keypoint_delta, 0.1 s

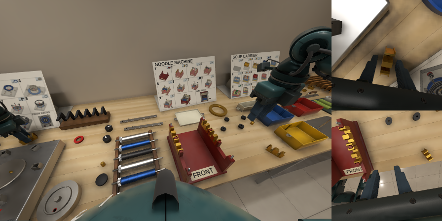R 308 262 266, 0 100 0, 97 0 25, 32. L -680 458 313, 0 100 -1, -74 0 68, 38. Base. Head 0 42. Camera 487, 0 67 74, 100 0 0

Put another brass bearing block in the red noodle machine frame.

R500500500 L500511500500500500500500500
